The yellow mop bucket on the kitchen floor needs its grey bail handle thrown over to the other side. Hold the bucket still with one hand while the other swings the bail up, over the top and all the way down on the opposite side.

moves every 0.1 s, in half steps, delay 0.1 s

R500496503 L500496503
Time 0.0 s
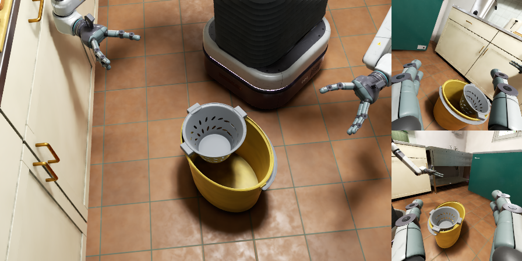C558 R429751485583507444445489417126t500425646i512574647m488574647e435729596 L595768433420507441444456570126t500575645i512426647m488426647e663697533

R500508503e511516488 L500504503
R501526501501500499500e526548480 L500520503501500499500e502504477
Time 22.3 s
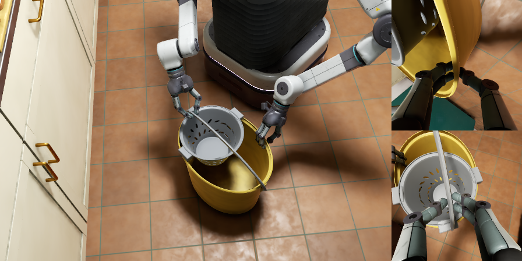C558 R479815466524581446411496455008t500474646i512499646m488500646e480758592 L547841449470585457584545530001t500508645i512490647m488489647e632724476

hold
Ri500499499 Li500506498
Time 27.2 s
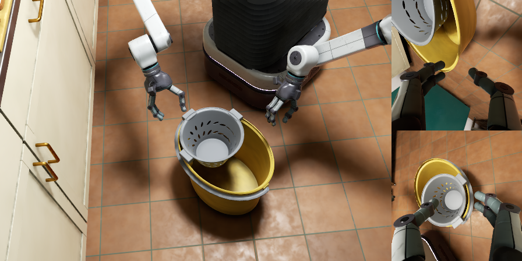C558 R465797458534581453406534492068t500457646i512541646m488542647e428726578 L559810458473585455582544535044t500531645i512470647m488470647e641695467

R500496503 L509466516
L505484507
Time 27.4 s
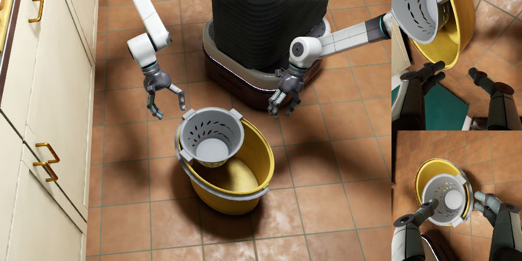C558 R464797458534581453406534492068t500457646i512541646m488542647e428726578 L560806460473585454582545536044t500531645i512470647m488470647e641692466

hold
hold
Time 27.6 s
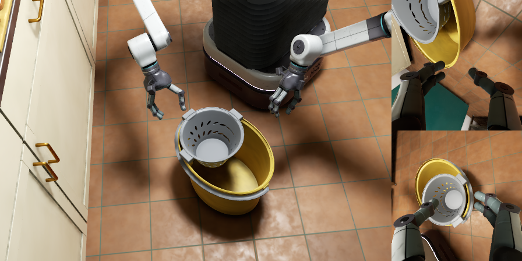C558 R465797458534581453407535492068t500457646i512541646m488542647e428726578 L560806460473585454582545536044t500531645i512470647m488470647e641691466

hold
hold
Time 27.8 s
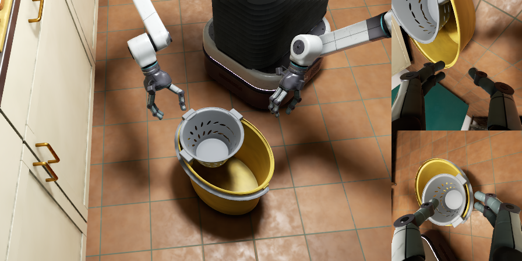C558 R465797458534581453407535492068t500457646i512541646m488542647e428726578 L560806460473585454582545536044t500531645i512470647m488470647e641691466

hold
hold
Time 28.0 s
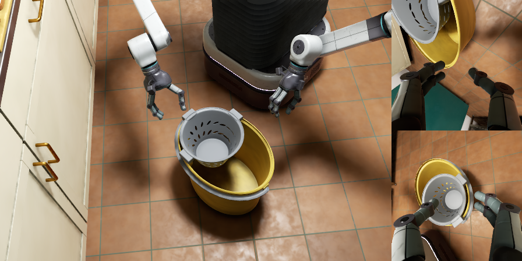C558 R465797458534581453407535492068t500457646i512541646m488542647e428726578 L560806460473585454582545536044t500531645i512470647m488470647e641691466

hold
hold
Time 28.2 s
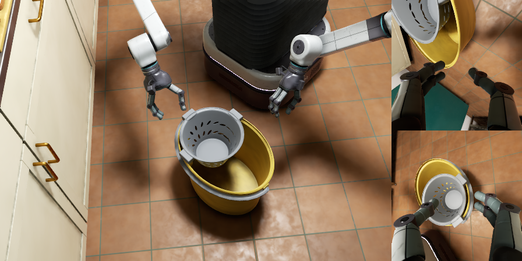C558 R465797458534581453407535492068t500457646i512541646m488542647e428726578 L560806460473585454582545536044t500531645i512470647m488470647e641691466

done
